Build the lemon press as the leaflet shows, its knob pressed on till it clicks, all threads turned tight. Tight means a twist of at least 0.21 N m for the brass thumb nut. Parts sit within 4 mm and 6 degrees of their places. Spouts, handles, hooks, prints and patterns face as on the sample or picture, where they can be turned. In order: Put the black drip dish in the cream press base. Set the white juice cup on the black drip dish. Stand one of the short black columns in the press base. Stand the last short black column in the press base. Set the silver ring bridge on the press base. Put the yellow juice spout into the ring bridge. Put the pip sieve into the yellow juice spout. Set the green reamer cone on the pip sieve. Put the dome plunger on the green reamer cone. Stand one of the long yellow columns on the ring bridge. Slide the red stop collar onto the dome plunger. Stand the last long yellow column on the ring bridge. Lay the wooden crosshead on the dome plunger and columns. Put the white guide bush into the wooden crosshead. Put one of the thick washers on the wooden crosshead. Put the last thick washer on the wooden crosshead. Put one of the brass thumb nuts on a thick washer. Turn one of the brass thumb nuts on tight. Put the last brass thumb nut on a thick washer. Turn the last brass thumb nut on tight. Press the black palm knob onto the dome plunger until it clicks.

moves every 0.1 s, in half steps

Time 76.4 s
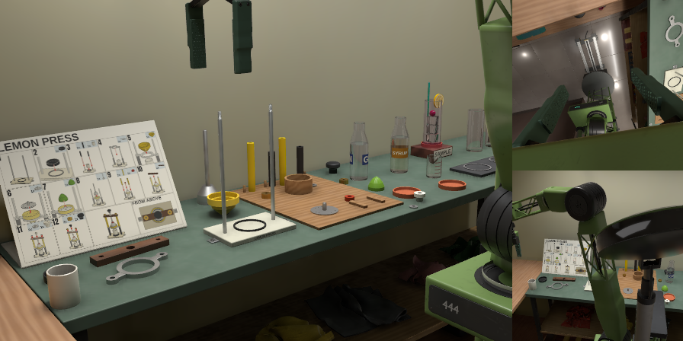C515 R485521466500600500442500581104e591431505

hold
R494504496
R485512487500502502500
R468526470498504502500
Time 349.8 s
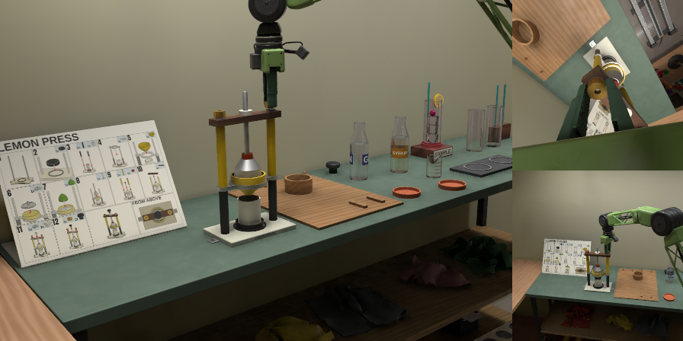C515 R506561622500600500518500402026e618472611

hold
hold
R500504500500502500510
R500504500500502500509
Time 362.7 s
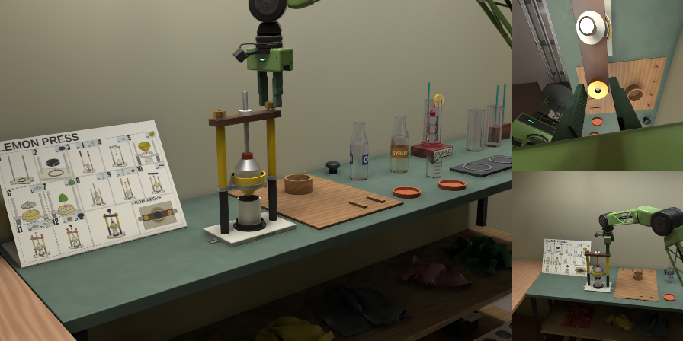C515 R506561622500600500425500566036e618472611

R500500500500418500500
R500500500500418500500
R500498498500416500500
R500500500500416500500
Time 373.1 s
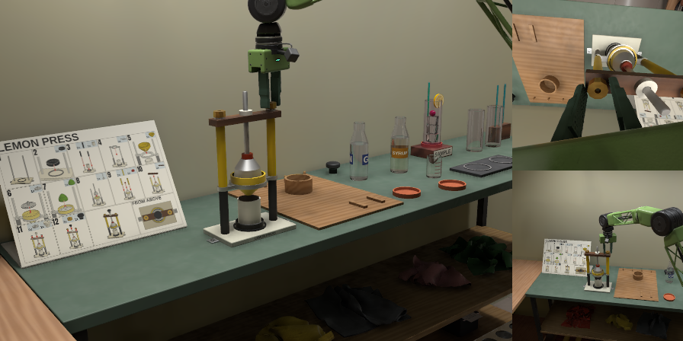C515 R506562622500600500443500418036e618472611

hold
R500500500500500500482
R500500500
hold
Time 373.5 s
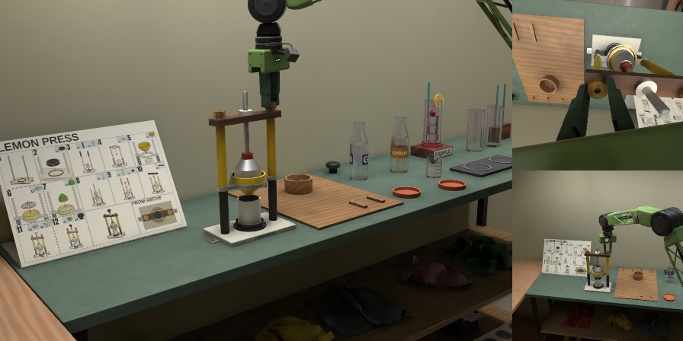C515 R506562622500600500443500418027e618472611

hold
hold
hold
R500500500500506500500
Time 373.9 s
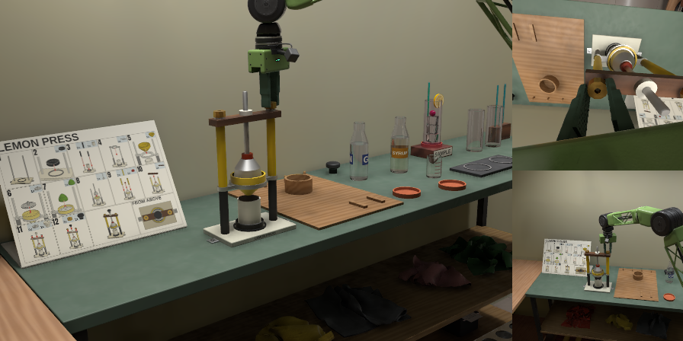C515 R506562622500600500442500418026e618472611

R500500500500536500500
R500500500500566500500
R500500500500580500500
R500500500500584500500
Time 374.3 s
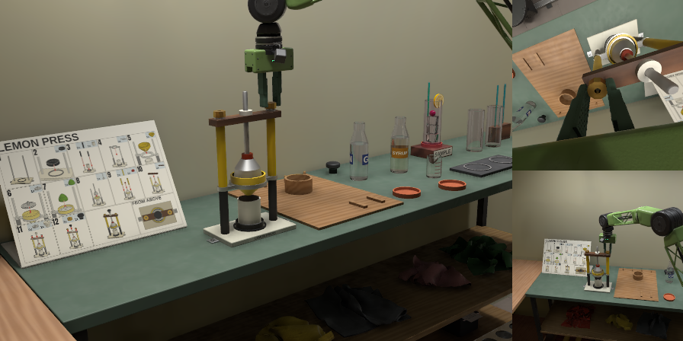C515 R506562622500600500411500454026e618472611

R500500500500584500500
R500500500500584500500
R500500500500582500500
R500500500500582500500
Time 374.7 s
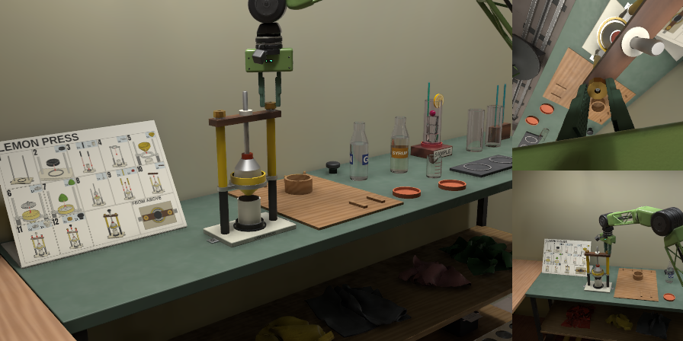C515 R506562622500600500401500513026e618472611

R500500500500584500500
R500500500500584500500
R500500500500584500500
R500500500500584500500
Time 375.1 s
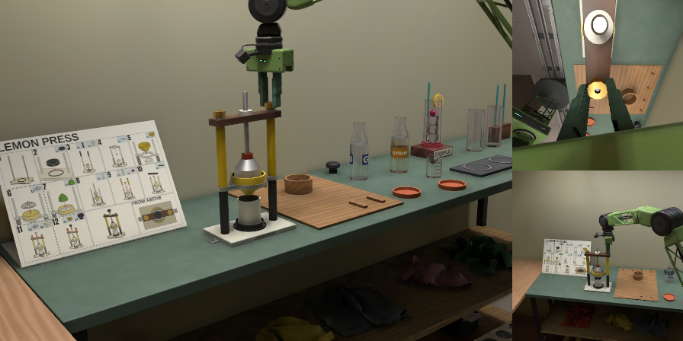C515 R506562622500600500427500568026e618472611

R500500500500584500500
R500500500500584500500
R500500500500582500500
R500500500500582500500
